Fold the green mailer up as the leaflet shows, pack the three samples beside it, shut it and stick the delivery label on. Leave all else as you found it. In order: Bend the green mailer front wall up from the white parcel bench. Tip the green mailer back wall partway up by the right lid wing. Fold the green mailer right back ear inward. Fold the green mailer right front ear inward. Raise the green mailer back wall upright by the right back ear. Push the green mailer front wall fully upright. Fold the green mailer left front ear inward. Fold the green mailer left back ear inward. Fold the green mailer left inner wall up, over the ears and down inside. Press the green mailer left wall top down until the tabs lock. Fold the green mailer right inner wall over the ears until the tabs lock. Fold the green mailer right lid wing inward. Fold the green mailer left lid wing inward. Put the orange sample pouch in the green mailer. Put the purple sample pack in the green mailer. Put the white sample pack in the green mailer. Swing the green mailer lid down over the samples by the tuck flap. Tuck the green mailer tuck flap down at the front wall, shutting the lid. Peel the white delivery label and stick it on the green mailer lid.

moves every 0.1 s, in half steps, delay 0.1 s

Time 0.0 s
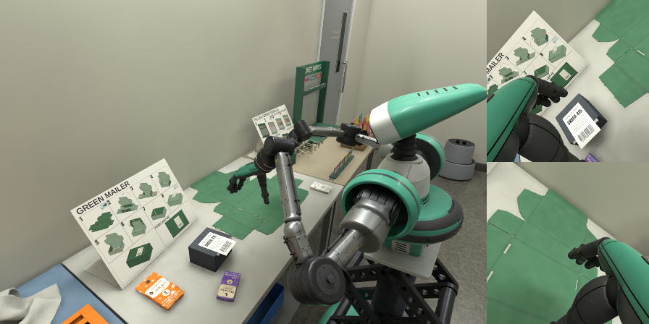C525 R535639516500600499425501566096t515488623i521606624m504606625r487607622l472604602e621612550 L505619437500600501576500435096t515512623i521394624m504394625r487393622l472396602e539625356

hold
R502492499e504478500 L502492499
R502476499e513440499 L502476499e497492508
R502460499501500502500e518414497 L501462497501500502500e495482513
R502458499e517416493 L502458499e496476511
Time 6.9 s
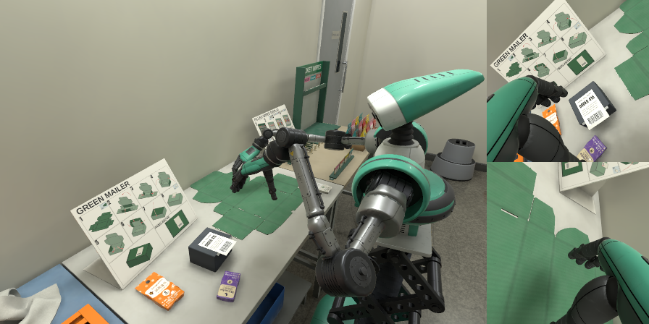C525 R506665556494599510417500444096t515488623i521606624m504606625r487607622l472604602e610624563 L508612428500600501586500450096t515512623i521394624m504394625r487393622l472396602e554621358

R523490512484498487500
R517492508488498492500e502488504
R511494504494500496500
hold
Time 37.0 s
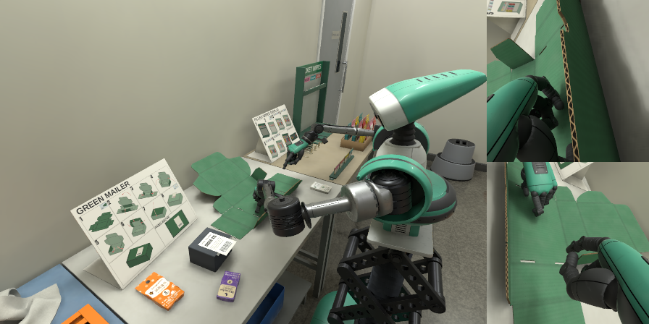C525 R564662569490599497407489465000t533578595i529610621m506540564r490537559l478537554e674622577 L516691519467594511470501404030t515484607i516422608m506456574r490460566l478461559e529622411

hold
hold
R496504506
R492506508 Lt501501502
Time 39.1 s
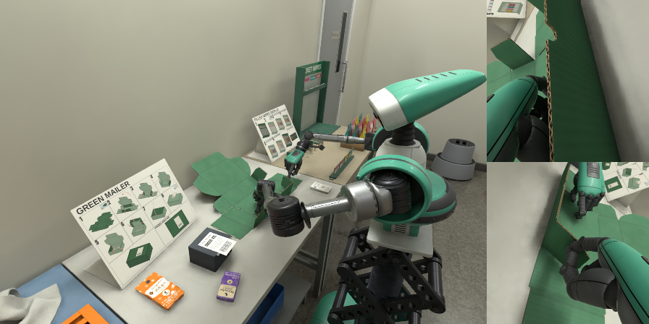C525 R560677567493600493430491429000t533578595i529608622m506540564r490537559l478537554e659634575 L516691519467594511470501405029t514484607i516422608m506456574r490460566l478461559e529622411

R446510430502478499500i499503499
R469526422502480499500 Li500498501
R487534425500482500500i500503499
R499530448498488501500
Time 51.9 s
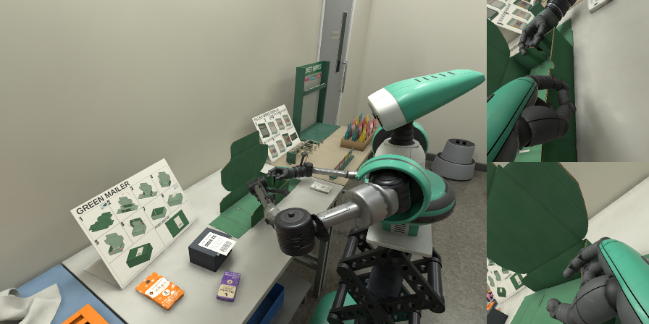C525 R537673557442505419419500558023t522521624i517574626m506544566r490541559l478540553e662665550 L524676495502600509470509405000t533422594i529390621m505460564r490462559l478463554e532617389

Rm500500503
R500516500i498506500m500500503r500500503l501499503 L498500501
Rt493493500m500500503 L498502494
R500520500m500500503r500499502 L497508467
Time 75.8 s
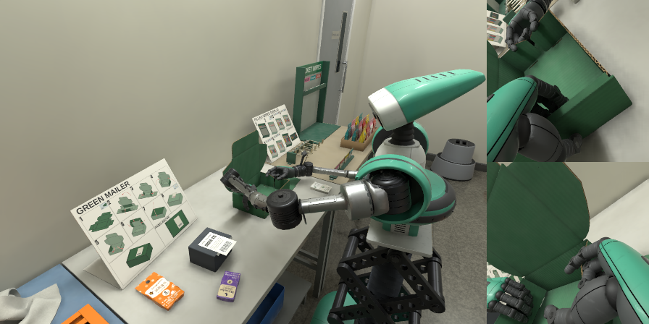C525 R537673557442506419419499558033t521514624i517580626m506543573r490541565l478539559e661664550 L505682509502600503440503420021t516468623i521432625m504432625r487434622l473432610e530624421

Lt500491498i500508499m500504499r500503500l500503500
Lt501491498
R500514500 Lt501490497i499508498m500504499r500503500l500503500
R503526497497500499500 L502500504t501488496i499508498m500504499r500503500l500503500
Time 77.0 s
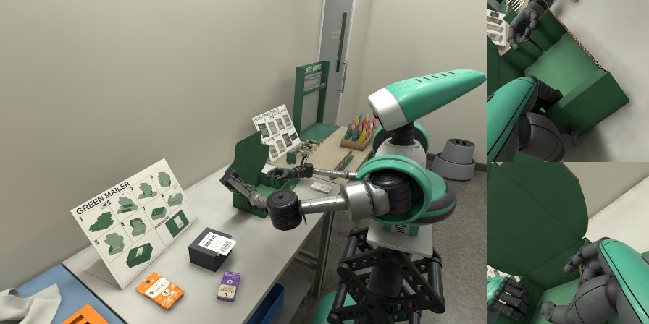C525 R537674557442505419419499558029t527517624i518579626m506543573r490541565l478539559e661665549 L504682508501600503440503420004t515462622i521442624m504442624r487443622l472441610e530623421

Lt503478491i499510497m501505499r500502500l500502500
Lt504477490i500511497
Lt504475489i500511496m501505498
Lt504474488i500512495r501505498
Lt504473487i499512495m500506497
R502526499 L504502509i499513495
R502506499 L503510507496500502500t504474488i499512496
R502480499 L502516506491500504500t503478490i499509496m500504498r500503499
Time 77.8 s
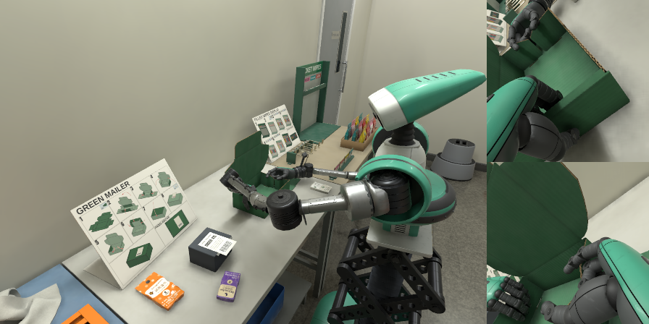C525 R538674556442506419419499558029t527517624i518579626m506543573r490541565l478539559e662665549 L504682508501600503440503420004t515462623i521443624m505443624r488445622l472443610e530623421

R502454499498498501500 L502518506491500504500t503481493i499507497m500503499
R502438504505494502500 L503520501493500503500t502483494i499506498m500502499r500502499
R505446511520482500500t499498500i500501500m500500501r500500501l501500501e494464546 Lt502485494i500505498
R509464520532468497500 Lt502486495
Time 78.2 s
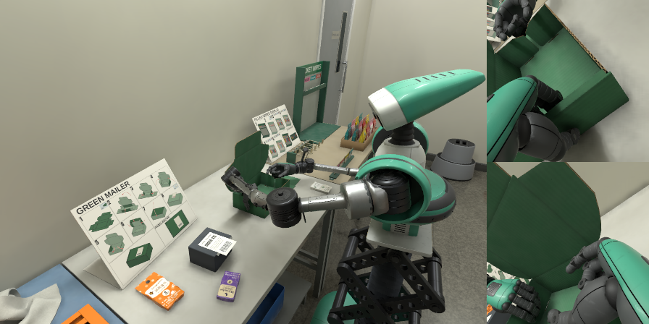C525 R539665557444508417417498556035t516512624i515582626m506543573r490541565l478539559e663660555 L504683509498600498440498420004t515462623i521442624m504443624r487445622l472443610e530623423

R511476526539460494500 Lt503487496i500505499r500502499
R516480526541458495500 Lt502488496m500502500r500501500
R515478524541458495500 Lt502488496i500504499
R514480522541458495500 Lt502489496
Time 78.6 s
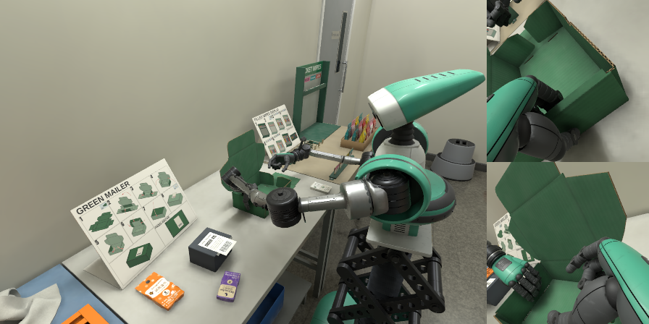C525 R542660561470534411405489528037t515511624i515582626m506543574r490541566l479539559e655651565 L504683509498600498440497420005t516462623i521442625m504443624r487444622l472443610e530623422

R513480520541460495500
R514480518541460495500 Lt502489496r501502499
R512480512540460498500
R506482499538458503500
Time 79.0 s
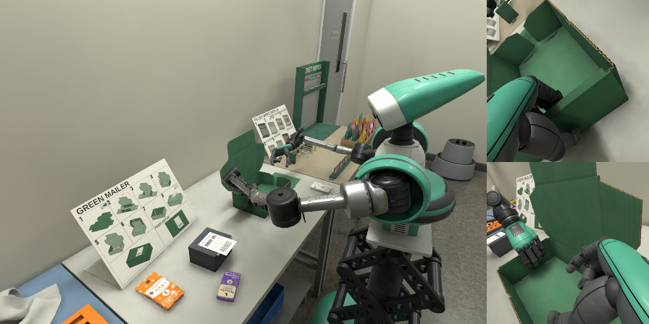C525 R547656565499562422401488491037t515511624i515583626m506543574r490541566l479539559e645642570 L504683509498600498440497420005t516462623i521442625m504443624r488444622l472443610e530623423

R495488478537458515500
R484492457535456526500
R474494430538448538500
R467494414540440548500e457498486
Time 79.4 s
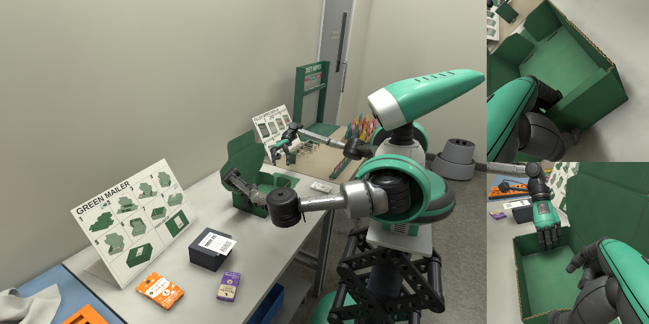C525 R545655557509582443413479455037t515511624i515583626m506543574r490541566l479539559e636639570 L504683509498600498440497420005t516462623i521442625m504443624r488444622l472443610e530623423

R463492405542436552500e456498484
R467494408540436552500
R473496422534446544500
R480498443525460533500
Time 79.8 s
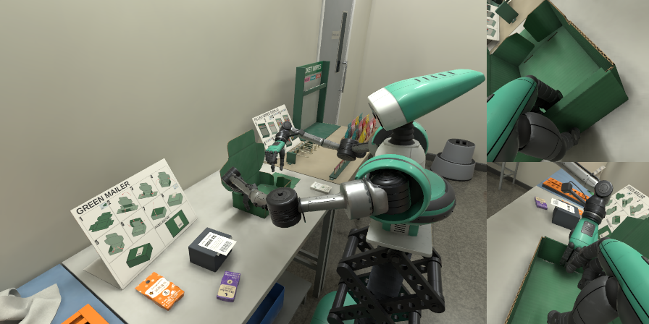C525 R538654540495596471451472417037t515511624i515583626m506543574r490541566l479539560e627639566 L504683509499600498440498420005t516462623i521442625m504443624r488444621l472443610e530623423

R489500470514478518500
R495500489 L502514499
hold
Lt501489497m500503498r500501500
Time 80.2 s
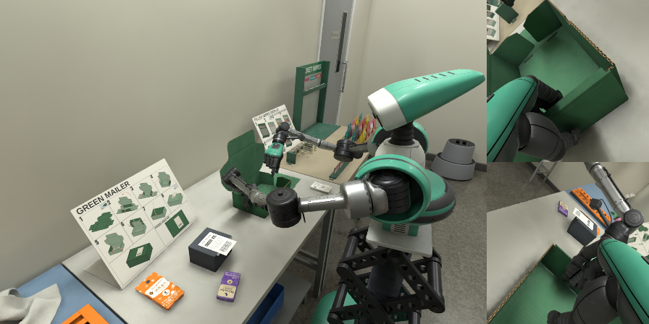C525 R536654536490597476462474411037t515511624i515583626m506543574r490541566l479539560e625639565 L504683509499600498440497420005t516462623i521442625m504443624r488444622l472443610e530623423

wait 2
R501500502
R503498501
hold
R500500500
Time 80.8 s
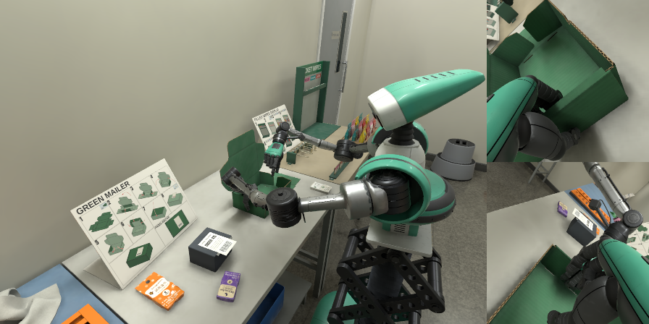C525 R537653536490597476462474411037t515511624i515583626m506543574r490541566l479539560e626639565 L504684509499600498440497420005t516462623i521442625m504443623r488444622l472443610e530623423

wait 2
Rt500499500i500501500
Rt500495501i500506501
Rt500488501i500513500
Rt500483500i500519499
Rt500483498i500513498
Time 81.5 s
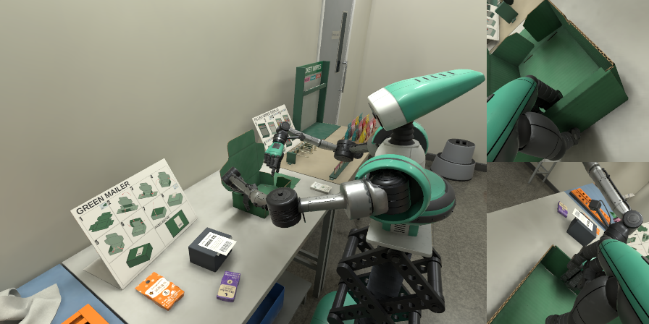C525 R537653536490597476462474411055t515500625i515596626m506543574r490541566l479539560e626639565 L504684509499600498440497420005t516462623i521442625m504443623r488444622l472443610e530623423

Rt500488497i500509498
Rt500494498i500505499
hold
hold
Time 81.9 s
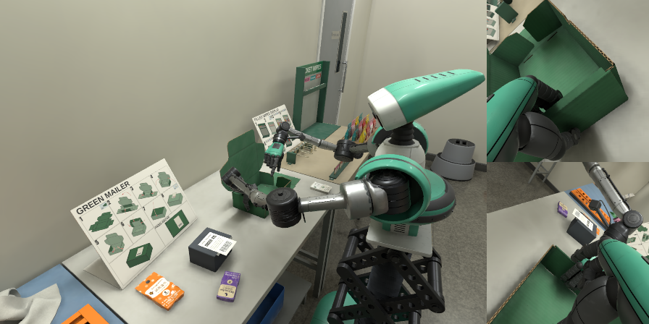C525 R537653536490597476462474411071t515488623i515606624m506543574r490541566l479539560e626639565 L504684509499600498440497420005t516462623i521442625m504443623r488444622l472443610e530623423

hold
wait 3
R494502485497498503500t500510501i500496501
R486504467496494506500t500515501i500490501
R477508447493490509500t500516498i500488501
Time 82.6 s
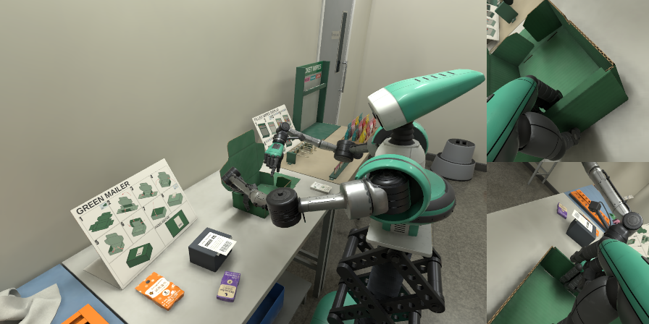C525 R535654531488596474465471411055t515499624i515596626m506543574r490541566l479539560e625640564 L504684509499600498440497420005t516462623i521442625m504443623r488444622l472443610e530623423

R472510434491488515500t500513491i500491499 Lt500489496i499503499
R470512426490486517500t501514484i500491491
R469510424490486517500t500510486i500489485
R468512425489486516500t500505492i501490484
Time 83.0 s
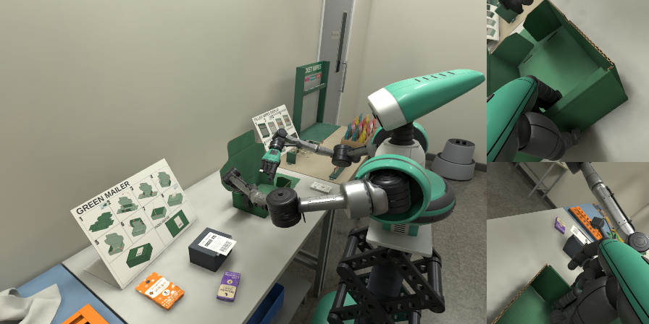C525 R528656515480592466478462410032t516515609i515581614m506543574r490541566l479539560e620644558 L504684509499600498440497420005t516462623i520442625m504443623r488444622l472443610e530623423

R468512425489486516500t499503497i500498501
R468512425490486517500t501511497i501491503m500500498r500500498l500500498e474512465
R469510428490488517500t500500501i500500499m500500501r500499500l500499500
R476508443491490515500t501506499i502490490m500500499r500500499l500500499
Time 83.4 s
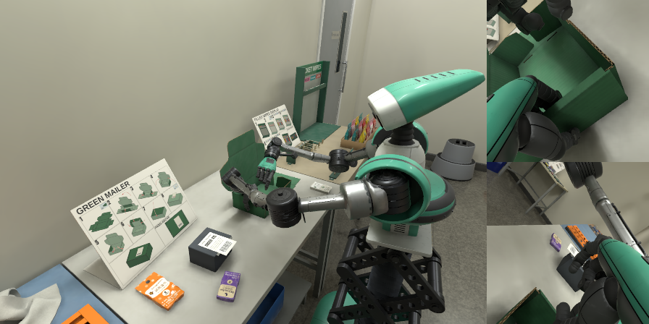C525 R522658501474587458490454412022t516522606i516574614m506543573r490540565l479539558e614647550 L504684509499600498440497420005t516462623i520441625m504443623r488444622l472443610e530623423

R481508456493492509500t501509497i502488489m500500497r500500497l500500498
R481514467t500496500i500503497m500500501r500500501l500500501
R481522471m500500502
R483530477r500500502
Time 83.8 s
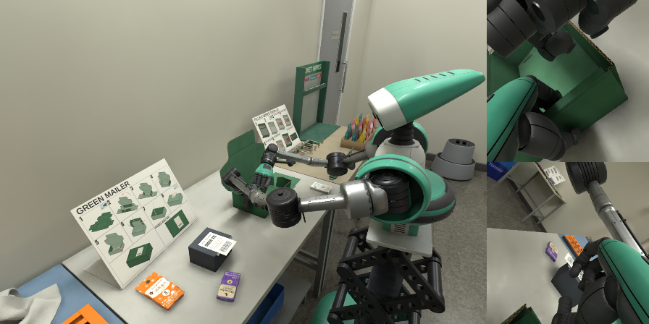C525 R518660493472585455495452413023t516520607i517574607m506543574r490540565l479539559e610648545 L504684509499600498440497420005t516462623i520441625m504443623r488444622l472443610e530623423

R488536483i499504500r500500501
R492534492
R497528497
R498522501
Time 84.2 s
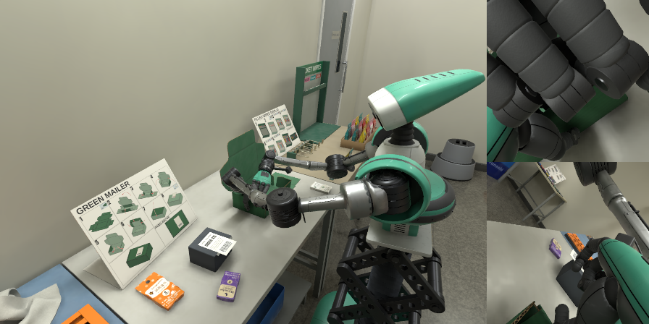C525 R517667490472585455495451413029t516517607i516578607m506543574r490540566l479539560e609650542 L504684509499600498440497420005t516462623i520441625m504443623r488444622l472443610e530623423

R498522501t499499500
R498530501
R497536499t501497500
R496534502
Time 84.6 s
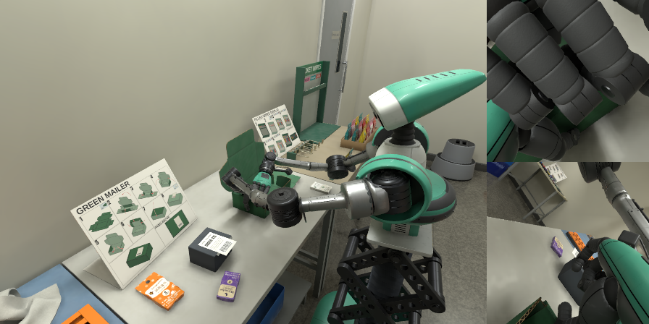C525 R517668490471585456495453412024t513521606i516578607m506543574r490540566l479539560e610650542 L504684509498600498440497420005t515462623i520442625m504443623r488444622l472443610e530623423

Rt503492501
Rt504490501
Rt505489501
R498526501t505488501 L501512502498502501500
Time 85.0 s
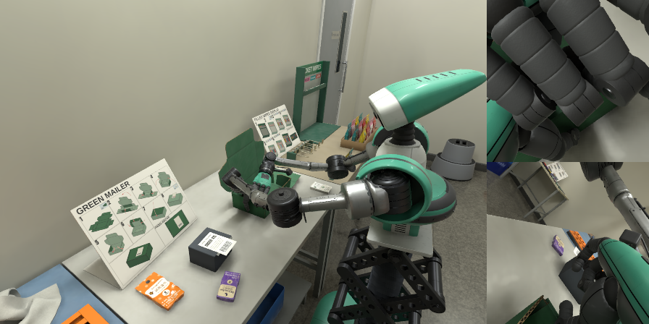C525 R517668491471585457495453412025t514521606i516578607m506543574r490540566l479539560e610650542 L504684509498600498440497420005t515462623i520441625m504443623r488444622l472443610e530623423

R498510501497500499500t505488501 L502518504494502502500
R500488504t505488501 L502524504491500504500
R507460525498502494500 L501522502491500504500
R519438555498508490500t502496499
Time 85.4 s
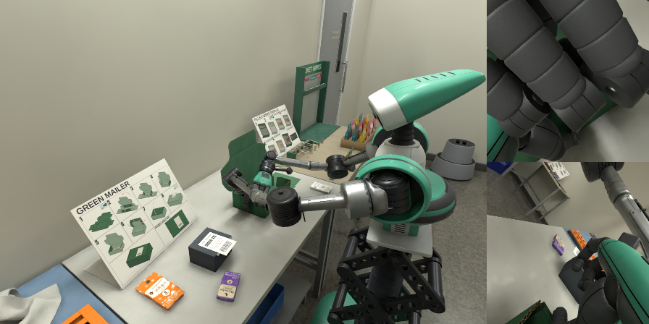C525 R518665492472586458494454411036t519510608i516578607m506543574r490540566l479539560e610649544 L504686509496600494440492420005t516462623i520442625m504443623r488444622l472443610e530623424

R533446586506518484500t498504498e532478558 L502512499
R539472607512526477500t497506498e546478567
R540484618516530476500
R538486619516530476500t499502499
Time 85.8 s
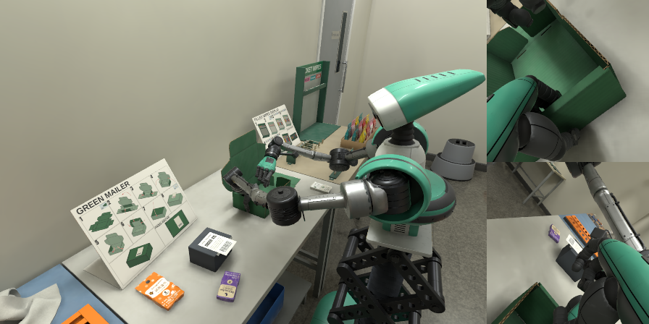C525 R527657517479593471470465411030t516515607i516578607m506543574r490540566l479539560e618645557 L504686509495600493440492420005t516462623i520442625m504443623r488444622l472443610e530623424

R538486619516530476500
R540488618516528476500
R542494619514524481500
R546502617512518486500
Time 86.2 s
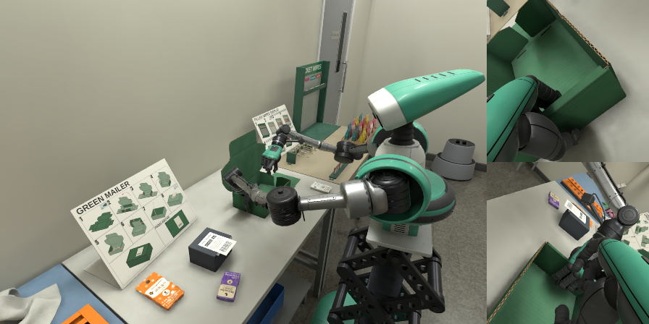C525 R536655542489598483449480416030t516516607i516578607m506543574r490540566l479539560e628639566 L504686509495600493440492420005t516462623i520442625m504443623r488444622l472443610e530623424

R550510616507510491500
R553514614504504494500e547480528
R554516616503502497500
R554518616504502498500
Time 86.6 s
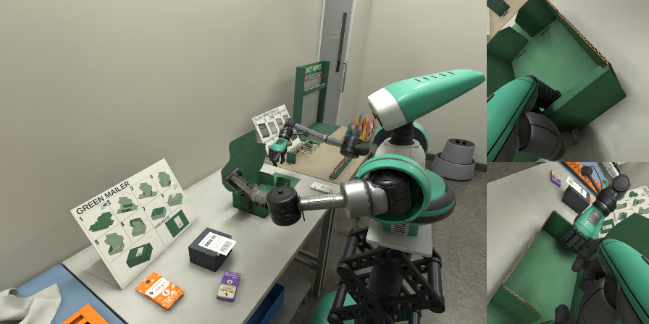C525 R547658566492599487445484418030t516516607i516578607m506543574r490540566l479539560e638635572 L504686509495600493440492420005t516462623i520442625m504443623r488444622l472443610e530623424

R553526612504502498500
R551538609
R542564593503498497500
R529588572503496497500
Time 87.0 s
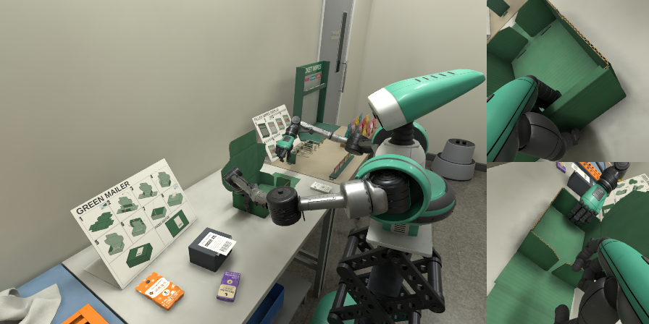C525 R557666585492599488445486418030t516516607i516578607m506543574r490540566l479539560e642634574 L504686509495600493440492420005t516462623i520442625m504443623r488444622l472443610e530623424

R517596545503496497500
R507588527
R500574511
R500564504
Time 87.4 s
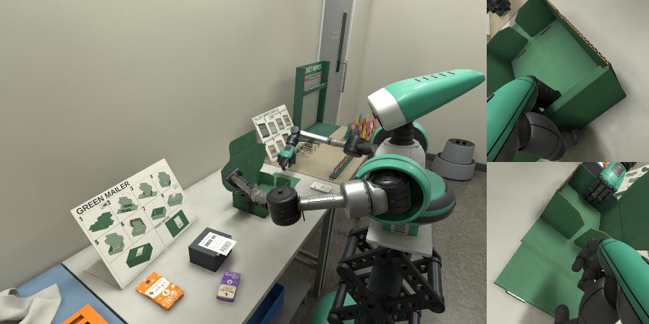C525 R559684592494599489446487417030t516516607i516578607m506543574r490540566l479539560e639637572 L504686509495600493440492420005t516462623i520442625m504443623r488444622l472443610e530623424

R498546501 Lt500488496i501503499m500502500r500502499
R498530501
R498520501
R498518501
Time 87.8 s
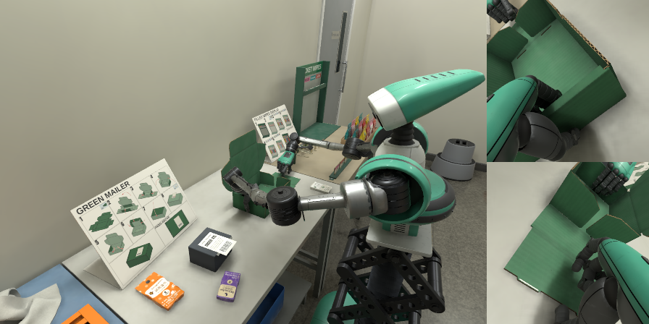C525 R560691592494599489446487417030t516516607i516578607m506543574r490540566l479539560e638639570 L504686509495600493440492420005t516462623i521441624m504442624r487444622l472443610e530623424

R498510501
hold
hold
R505504496500502500500
R511502491
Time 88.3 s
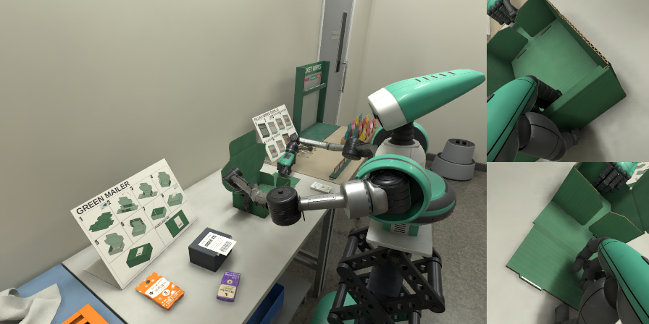C525 R560692591494599490446488417030t516516607i516578607m506543574r490540566l479539560e639639570 L504686509495600493440492420005t516462623i522441624m504442624r487444622l472443610e530623424

R508502488500502500500e526502504
R499502487
R492502486
R490502487
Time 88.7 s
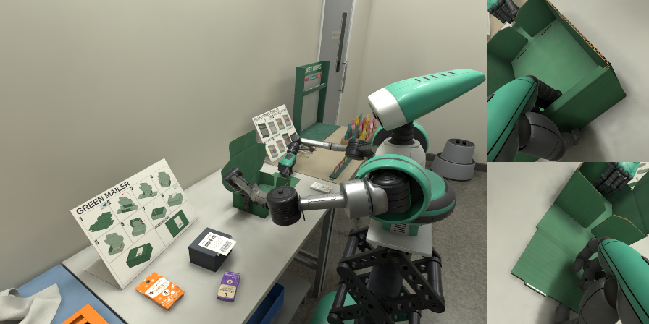C525 R560692589493599490445488417030t516516607i516578607m506543574r490540566l479539560e642640571 L504686509495600493440492420005t516462623i522441624m504442624r487444622l472443610e530622424

R492502492
Rt500501500
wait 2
R495504493
Rt500502499
R495502493
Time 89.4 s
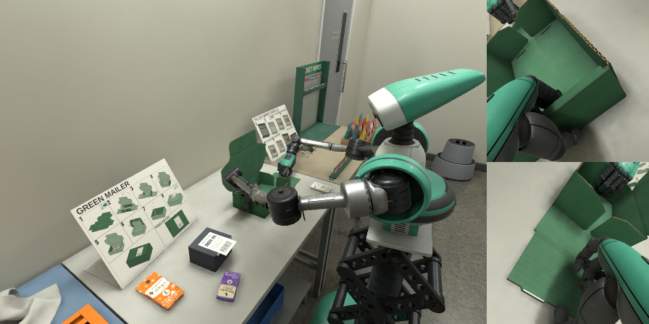C525 R560692588493599490445488417031t516514607i516578607m506543574r490540566l479539560e642640571 L504686509495600493440491420005t516462623i522441624m504443624r487444622l472443610e530622425

Rt499503499
R495498493
R495496493t499504499
R493494494
R494490496498500501500
R494486496
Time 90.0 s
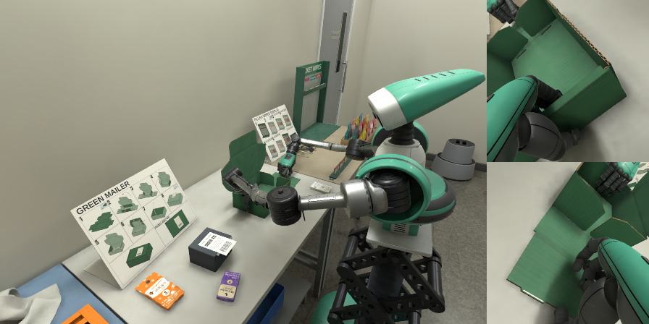C525 R560691588494599490445488417031t516515608i516578607m506543574r490540566l479539560e642640571 L504686509495600493440491420005t516462623i522442624m504443624r487444622l472443610e530622424

R496482495496500502500t499505497 Li499502500m500503499r500501500
R495478493495498504500
R495476493493498505500
R492474491490500507500
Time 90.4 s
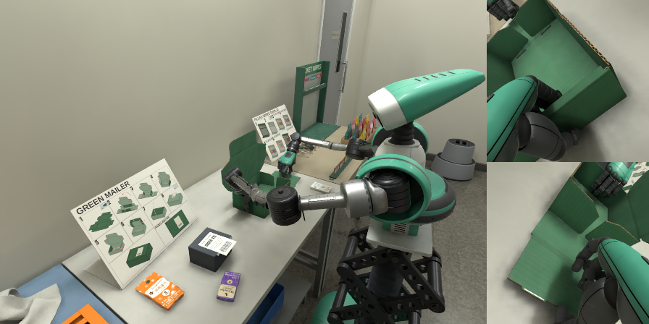C525 R560687588492599487445485418029t516516607i516578607m506543574r490540566l479539560e643639571 L504686509495600493440491420005t516462623i521442625m504443624r487444622l472443610e530622424

R491472489486500508500 Lt500488496
R489468485483498512500
R487468484480498513500
R485470480480500513500t499502499
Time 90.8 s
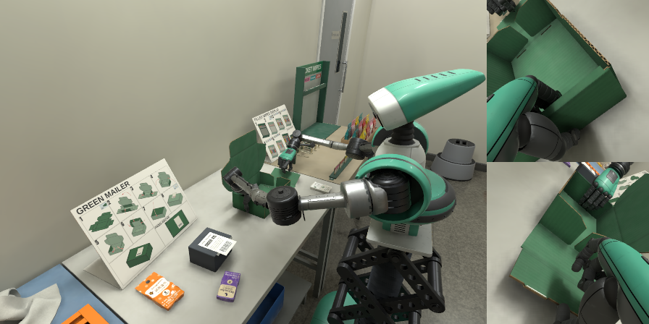C525 R559680586484596477447472420028t516518606i516578607m506543574r490540566l479539560e642639571 L504686509495600493440491420005t516462623i521442625m504443624r487444622l472443610e530622424

R483472477481500512500t499501499
R480476474482498510500
R482486479488498507500 Lt500488495
R499512503498498501500t500499500
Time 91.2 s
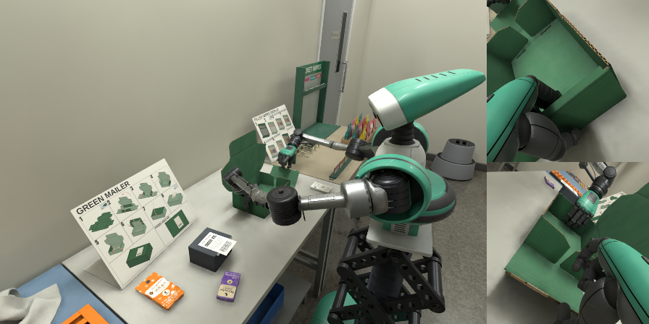C525 R556675582478592467449460424027t516519606i516578607m506543574r490540566l479539560e642640571 L504686509495600493440491420005t515462623i521441625m504443624r487444622l472443610e530622424

R514540529507504495500
R519552544509526492500t500497500
R514552544508548492500t499498500
R510548533502548499500t500498500 Lt500488496i500503499
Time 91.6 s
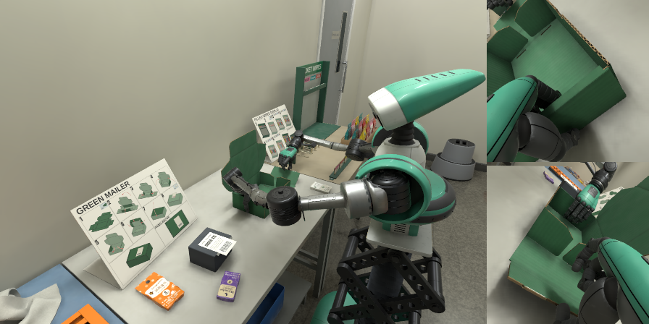C525 R559682588478594474439466429028t516517606i516578607m506543574r490540566l479539560e648642571 L504686509495600493440492420005t516462622i521441625m504443624r487444622l472443610e530623424

R504546520496538506500t500499500e549520492
R499530509
R498512505499508503500
hold
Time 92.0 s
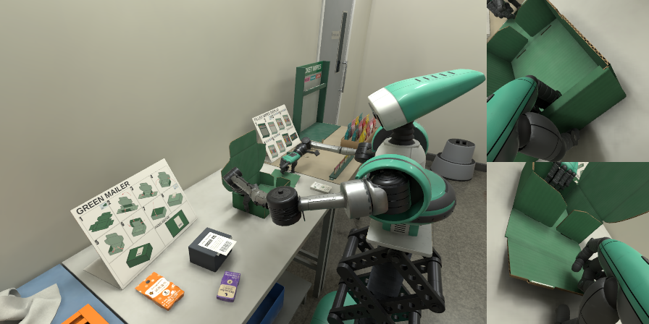C525 R559690592471593478425464444029t516516607i516578607m506543574r490540566l479539560e654645569 L504686509495600493440492420005t515462623i521442625m504443624r487444622l472443610e530623424

R500502500
hold
R498502496
R485500480
